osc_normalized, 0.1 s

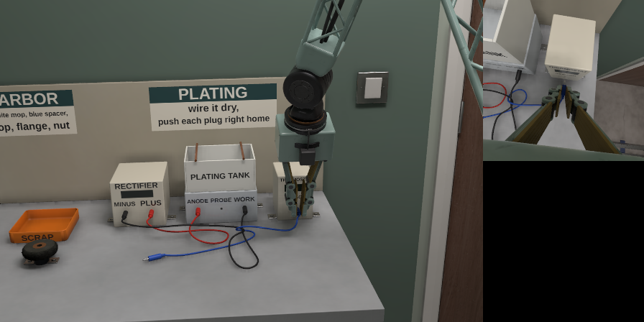R 702 -74 61, 28 -17 -94, -50 -87 0, 10. Base. Camera -244 693 584, 80 -51 -32, -55 -84 -2

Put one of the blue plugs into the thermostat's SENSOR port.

[0.012, -0.006, 0.000, 0.000, 0.000, 0.000, 1.00, 0.000, 0.000, 0.000]
